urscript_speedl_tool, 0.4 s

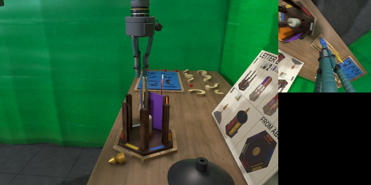R 4 200 769, 0 100 3, -99 0 11, 17. Base. Camera 383, 0 34 94, 100 0 0

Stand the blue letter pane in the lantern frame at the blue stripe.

speedl(in_tool([-0.021, -0.005, 0.098, 0.00, 0.00, -0.02]), a=5)
rq_move(192)
set_base([0.000, 0.000, 0.000])
